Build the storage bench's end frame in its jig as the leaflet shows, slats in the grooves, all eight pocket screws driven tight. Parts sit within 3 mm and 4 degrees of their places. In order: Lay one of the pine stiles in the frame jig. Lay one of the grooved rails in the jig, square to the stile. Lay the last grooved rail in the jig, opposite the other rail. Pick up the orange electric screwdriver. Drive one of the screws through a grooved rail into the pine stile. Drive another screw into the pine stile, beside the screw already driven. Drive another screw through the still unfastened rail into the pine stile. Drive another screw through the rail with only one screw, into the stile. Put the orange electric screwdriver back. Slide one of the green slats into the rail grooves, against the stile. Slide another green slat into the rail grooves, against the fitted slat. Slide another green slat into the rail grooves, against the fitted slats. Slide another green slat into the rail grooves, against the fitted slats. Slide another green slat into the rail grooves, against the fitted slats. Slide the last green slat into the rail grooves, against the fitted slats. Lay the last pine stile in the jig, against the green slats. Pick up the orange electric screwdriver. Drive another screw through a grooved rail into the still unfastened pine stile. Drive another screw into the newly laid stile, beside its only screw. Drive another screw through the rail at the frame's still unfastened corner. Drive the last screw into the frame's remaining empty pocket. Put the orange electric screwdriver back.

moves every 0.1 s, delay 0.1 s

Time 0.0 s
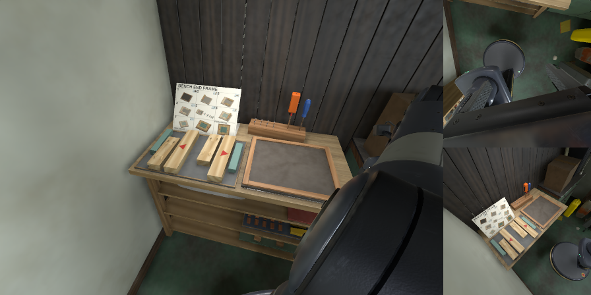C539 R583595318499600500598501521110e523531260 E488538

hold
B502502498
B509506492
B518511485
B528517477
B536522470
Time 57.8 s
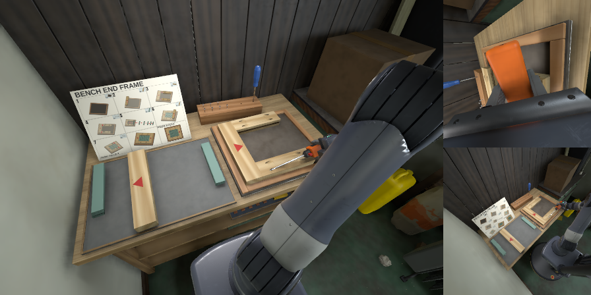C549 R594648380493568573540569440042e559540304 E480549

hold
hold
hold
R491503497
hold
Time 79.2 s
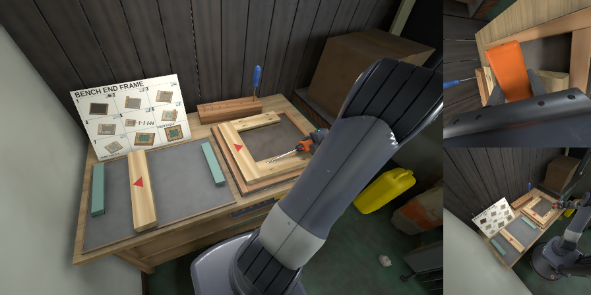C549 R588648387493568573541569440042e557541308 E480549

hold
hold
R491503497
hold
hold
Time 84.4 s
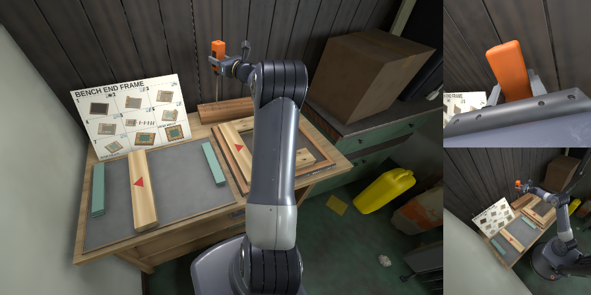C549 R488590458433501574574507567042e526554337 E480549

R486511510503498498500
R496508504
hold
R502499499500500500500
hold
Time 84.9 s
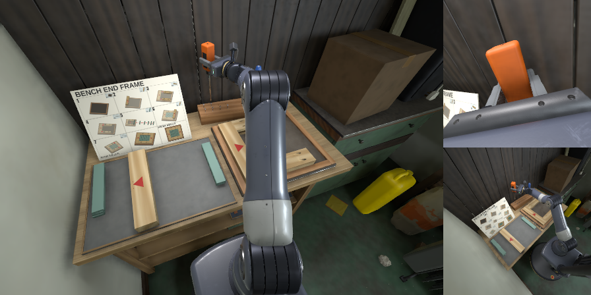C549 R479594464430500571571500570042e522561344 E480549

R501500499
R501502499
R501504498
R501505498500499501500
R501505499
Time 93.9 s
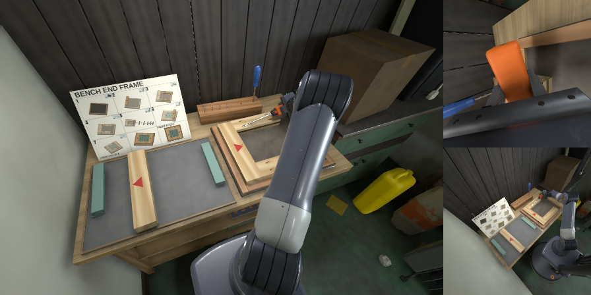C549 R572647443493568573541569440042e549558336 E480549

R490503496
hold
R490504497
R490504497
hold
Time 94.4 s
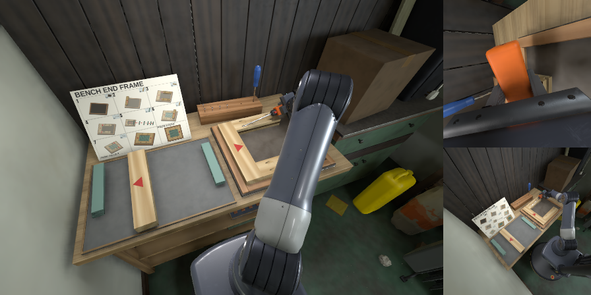C549 R572647443493568573541569440042e549558336 E480549

R490503497
R490503497
hold
hold
R491504496
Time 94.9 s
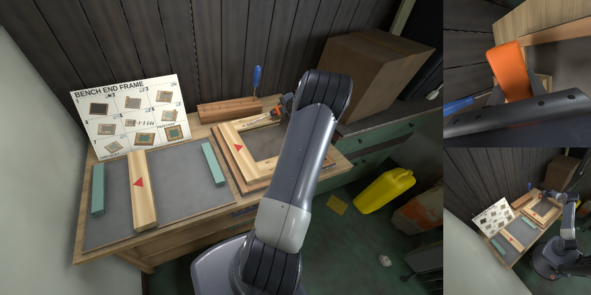C549 R571647443493568573541569440042e549558336 E480549

hold
R491503497
R491503497
R491503497
hold
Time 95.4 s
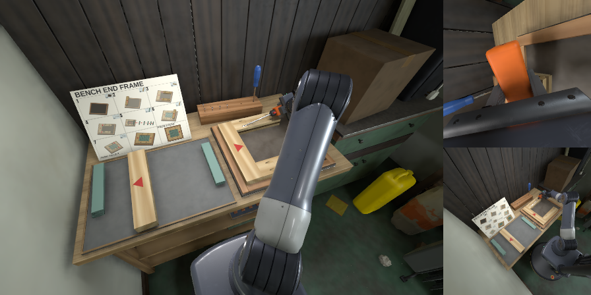C549 R571648443493568573541569440042e549558336 E480549

R491503497
hold
hold
R491503497
hold
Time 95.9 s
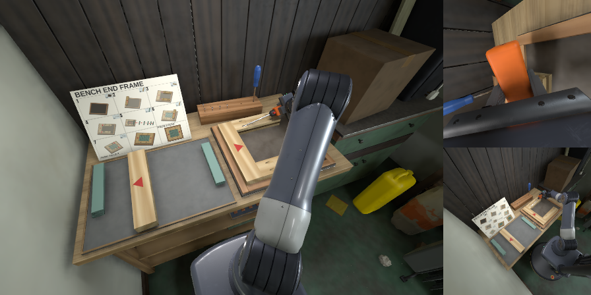C549 R570648443493568573541569440042e549558336 E480549

hold
hold
R492503497
R492503496
hold
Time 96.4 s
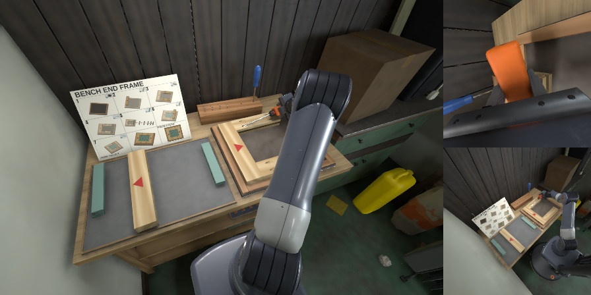C549 R570648442493568573541569440042e549558336 E480549

R491503497
hold
hold
hold
hold
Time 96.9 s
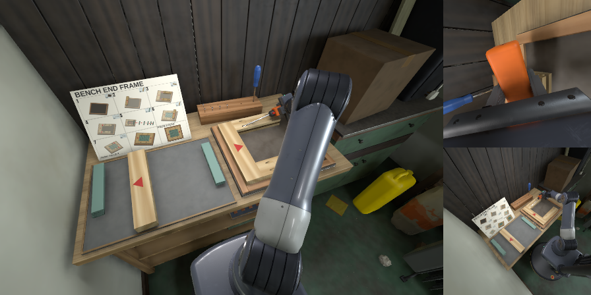C549 R570648442493568573541569440042e549558336 E480549

hold
R492503497
hold
R491503497
hold
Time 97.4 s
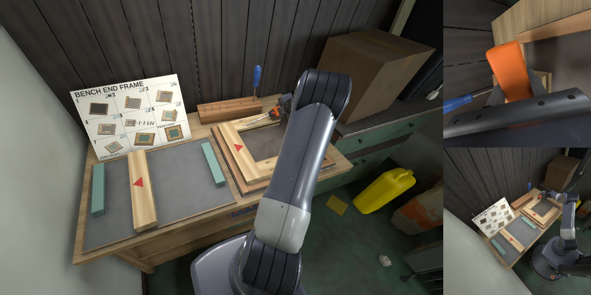C549 R569648442493568573541569440042e549558336 E480549

hold
R491503496
hold
hold
R491504497
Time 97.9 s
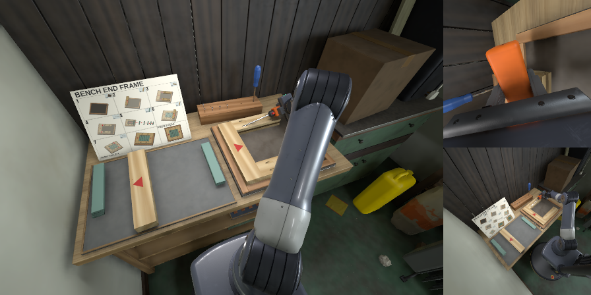C549 R569648442493567574541569440042e548557336 E480549

hold
R491504497
hold
R491504496
hold
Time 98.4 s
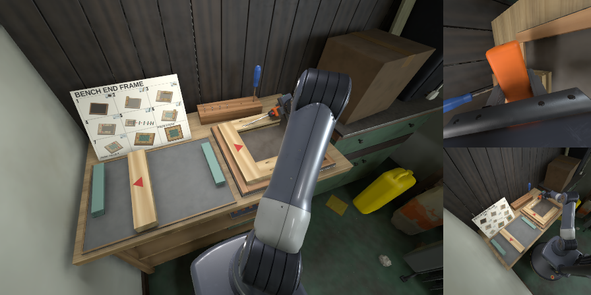C549 R569648442493567573541569440042e548558336 E480549

R490503497
R490503497
hold
R490504496
hold
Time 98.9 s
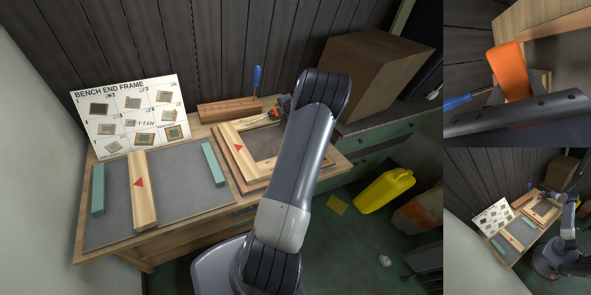C549 R568648442493567574541569440042e548557336 E480549

hold
R490504497
hold
R490504496
R490504496
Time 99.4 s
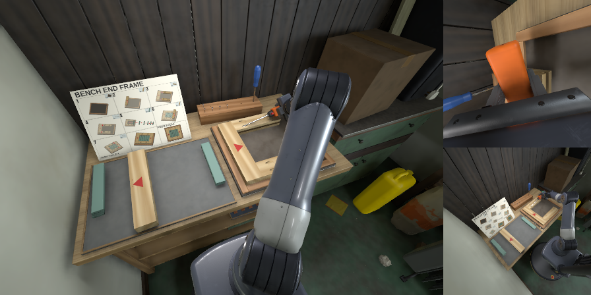C549 R568648442493567574541569441042e548557336 E480549

hold
hold
R490505496
hold
hold
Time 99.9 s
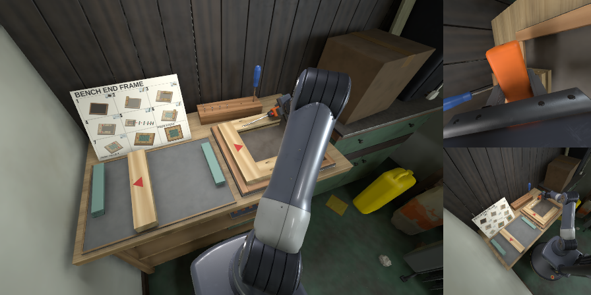C549 R568648442493567574541569441042e548557336 E480549

R490504497
hold
hold
R497502498
R505500501
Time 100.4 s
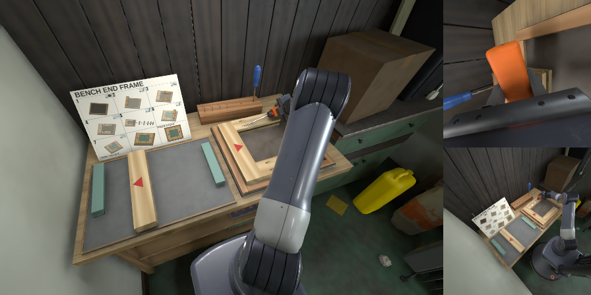C549 R568648442493567574541569441042e548557336 E480549

R514495504
R523491507
R528488509
R527486510502499499500
R511482509504497497500
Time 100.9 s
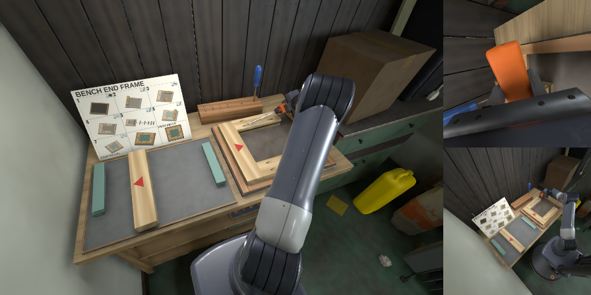C549 R578645446493568573541568440042e552561337 E480549

R494477508507494495500
R477471507511491493500
R468465506514488491500
R460459505516486489500
R454456503517484488500
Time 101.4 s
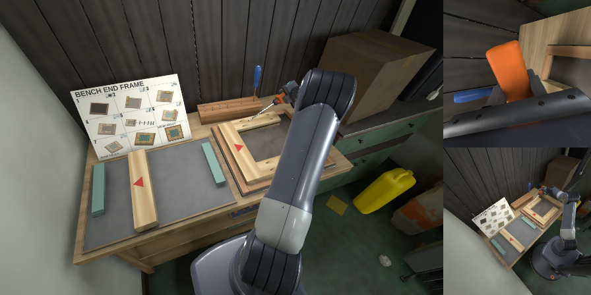C549 R570631451488555583558571462042e550557335 E480549

R452457499517484487500
R450458496517484487500
R450460492517484488500
R449461488517484488500
R449464485517484488500
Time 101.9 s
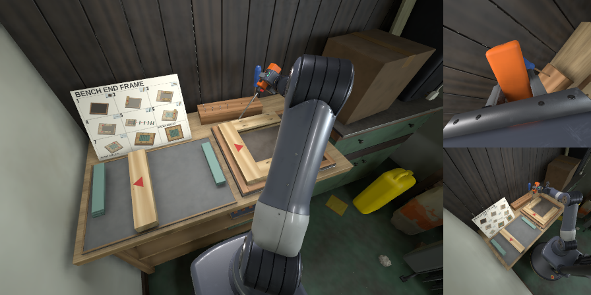C549 R543608449472531591579561504042e541547327 E480549

R447465481518484488500
R448468478517484488500
R448471477517484488500
R448478485516485489500
R448485497514487491500
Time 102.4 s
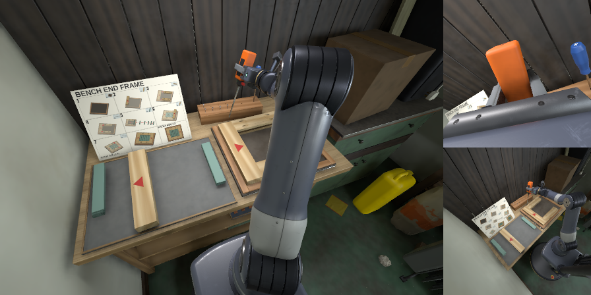C549 R515592439450511586583534544042e533540319 E480549

R449493514511490492500
R449498527509491493500
R450501533508492494500
R451502533508492494500
R454502531508493495500
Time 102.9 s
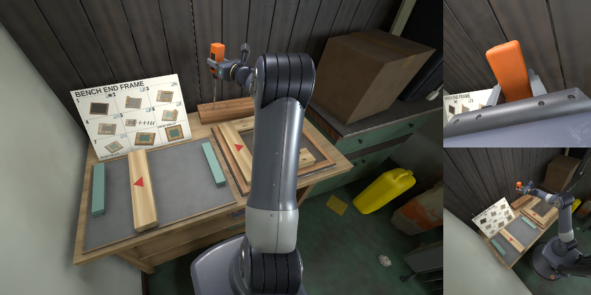C549 R486589450436503577576512563042e525546329 E480549

R460503527507494495500
R472508519505496497500
R485512511503497498500
R495508504502499499500
R500501500
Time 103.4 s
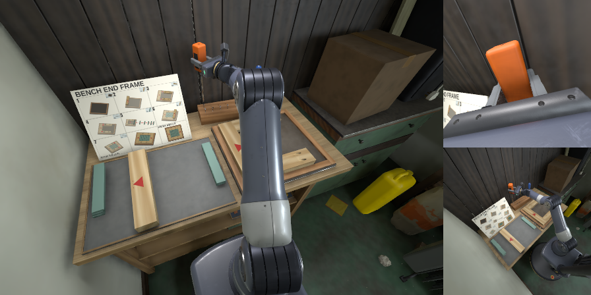C549 R470594461429500571571500571042e518559342 E480549

hold
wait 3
R502499499
hold
hold
hold
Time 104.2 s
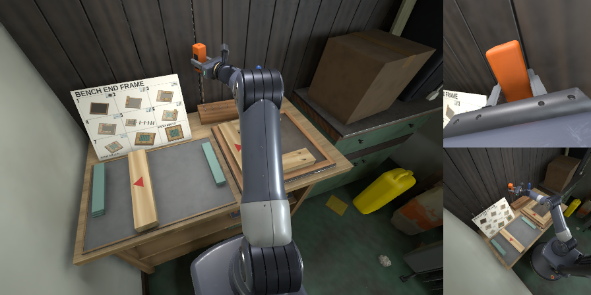C549 R470594461430500571571500570042e518560342 E480549

R501501499
R500504498
R500506498
R500505498
R501504499
R501505499
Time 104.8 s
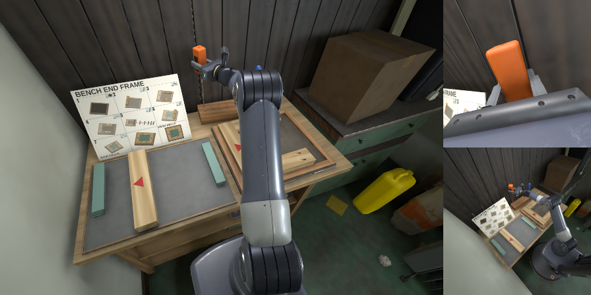C549 R470596461430499571571500570042e518561343 E480549

R501506499
hold
R500507500
hold
hold
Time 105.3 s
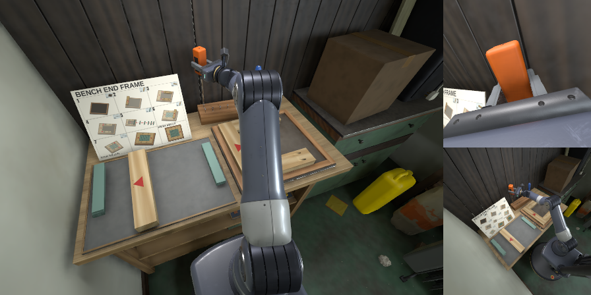C549 R470597461430499571571500570042e518561344 E480549

R501504499499500500500
R501500499
R501493500
R500482499
R500470498
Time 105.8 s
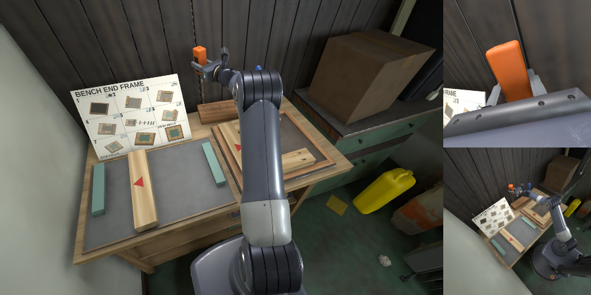C549 R470597461429500571571501571042e518561343 E480549

R501466498
R501469499
R501480499
R500492499
hold
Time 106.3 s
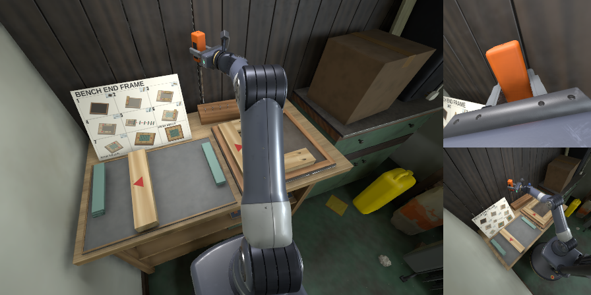C549 R470583461429500571571501571042e519556339 E480549

hold
R501499499
hold
R507497494499501501500
R517495487497503502500
R529491478495505504500
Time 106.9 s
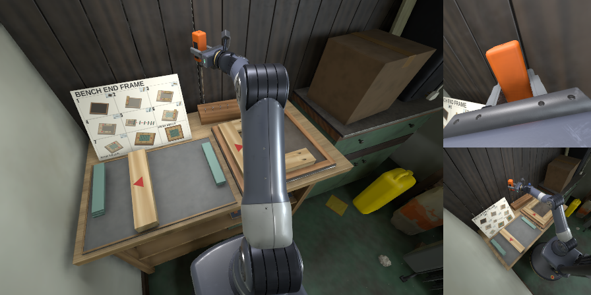C549 R472582459430500572572502570042e519555338 E480549

R539490470493506505500
R547490465491507506500
R551491462490508507500
R551494468490509507500
R552499479490510507500
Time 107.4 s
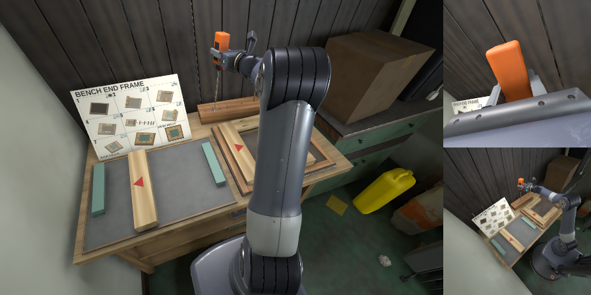C549 R496578442440504580579521558042e526541321 E480549

R553507496488511508500
R554516515486512510500
R555522527485514511500
R555526530485514510500
R554528527486514510500
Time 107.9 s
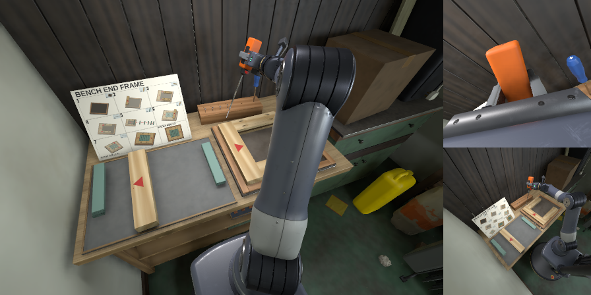C549 R525586447458517589583546531042e533540318 E480549

R553530523486514510500
R553532519485514510500
R554535517485514511500
R553537514485514511500
R553539510485515511500
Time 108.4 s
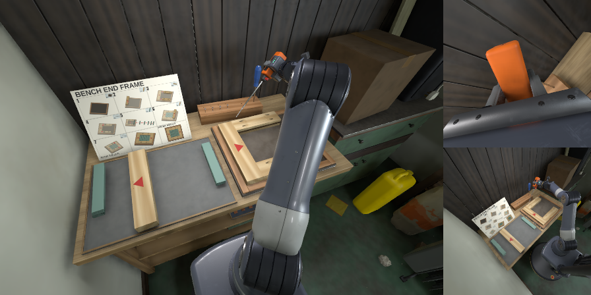C549 R554604459475537590575565494042e543550331 E480549

R552540506485515511500
R549540502485515511500
R546541498485515511500
R543540495485514511500
R535535493487512509500
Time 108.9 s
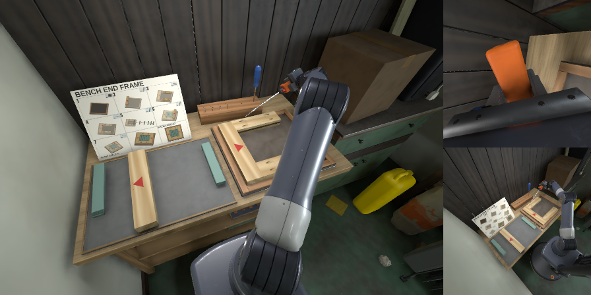C549 R581628462489559580554571455042e554565341 E480549

R524527492491509507500
R509520492494506504500
R494514492497503502500
R487508493
hold
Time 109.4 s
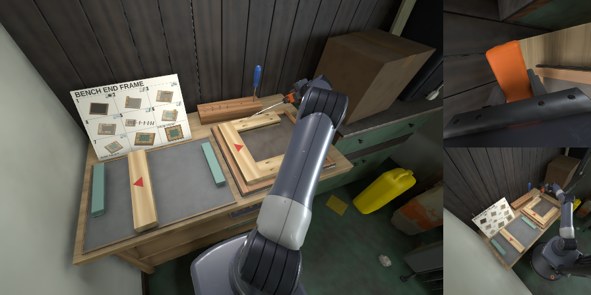C549 R587641458493568573541568440042e558573344 E480549

R498498498
hold
hold
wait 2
R498497499
hold
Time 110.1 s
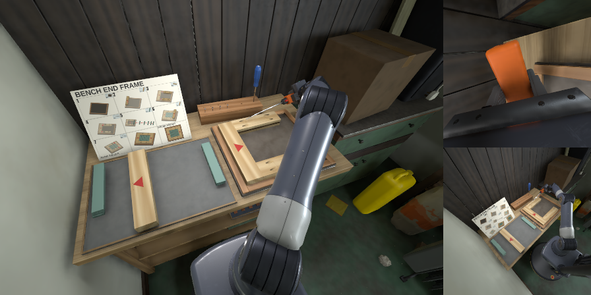C549 R586642458493568573541569440042e557572344 E480549

hold
hold
R495501496
R489503494
R485504493
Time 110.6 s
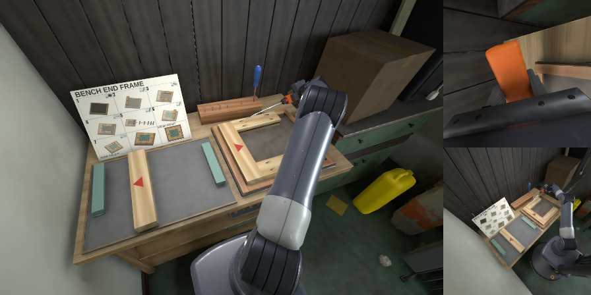C549 R585642458493568573541569440042e557571343 E480549

R483503493
R483503493
R483503493
R484503493
R486503493
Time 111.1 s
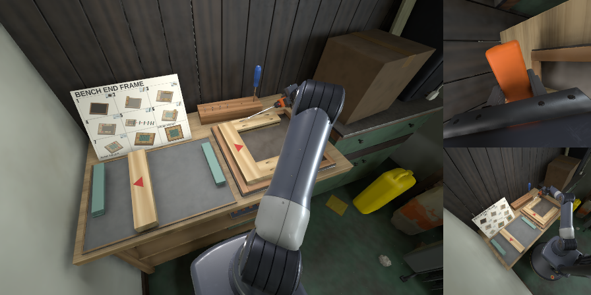C549 R577645455493568573541569440042e552567342 E480549

R488503494
R490502495
R490502495
R490502495
R491502496
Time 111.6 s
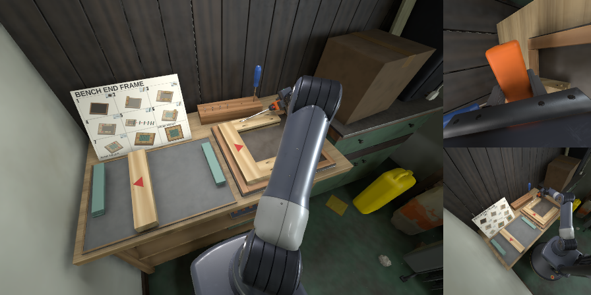C549 R570647452493568573541568440042e549564341 E480549

R491503496
R490503496
hold
hold
hold
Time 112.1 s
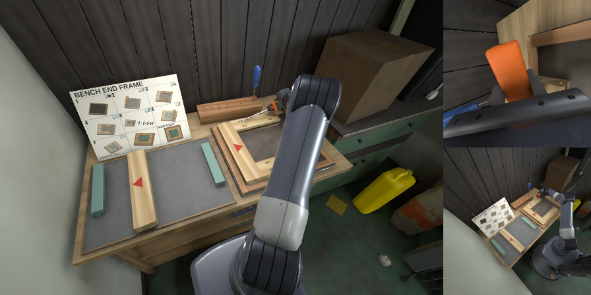C549 R569647452493568573540569440042e548563341 E480549

R490503496
hold
hold
R489504497
hold
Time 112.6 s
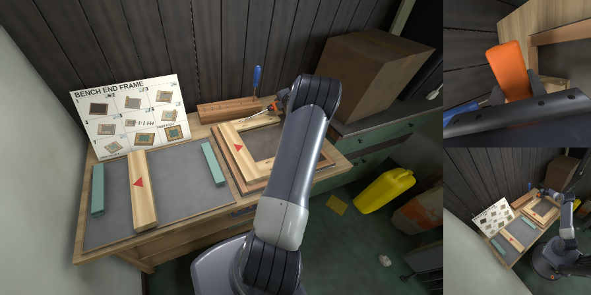C549 R569647451493567574541569440042e548563341 E480549

hold
hold
R490504496
hold
R490503497
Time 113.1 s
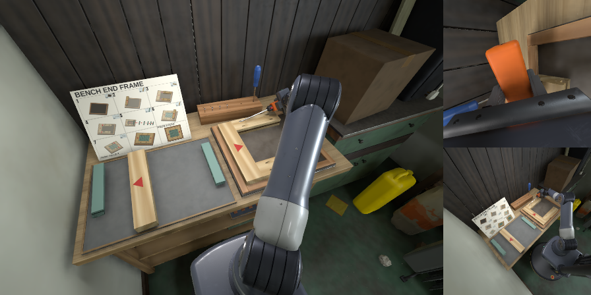C549 R568647451493567573541569440042e548563341 E480549

R490503497
hold
R490504496
hold
hold
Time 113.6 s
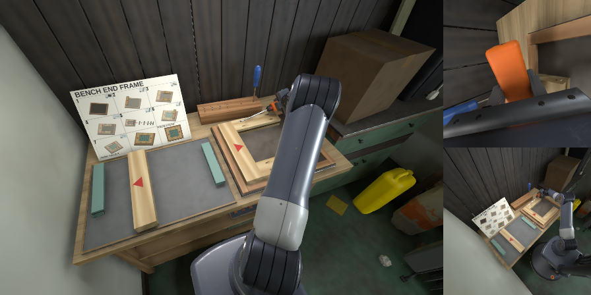C549 R568648451493567574541569440042e548563341 E480549

R490503497
hold
hold
hold
R491503497
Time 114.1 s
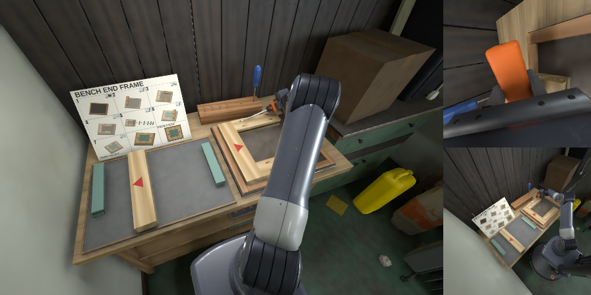C549 R567648451493567573541569440042e548563341 E480549

R491503497
R491503497
R491503496
hold
R491503497
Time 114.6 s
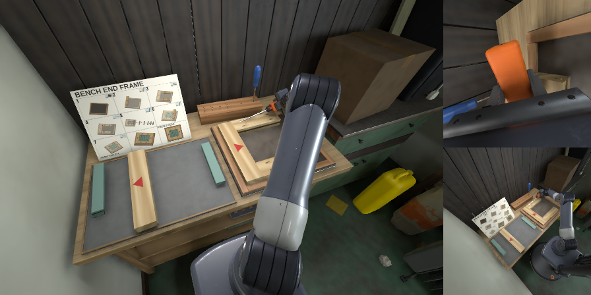C549 R567648451493567574541569440042e547562341 E480549

hold
R491503497
hold
R491503497
hold
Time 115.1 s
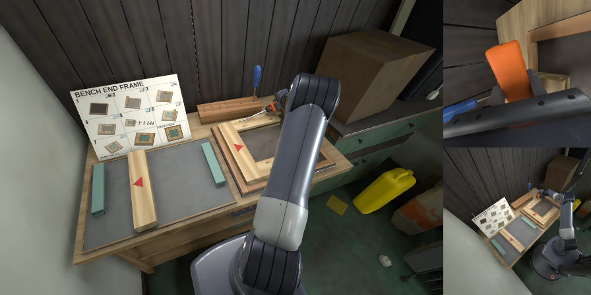C549 R567648451493567573541569440042e547562341 E480549

hold
hold
R492503497
hold
R492503497
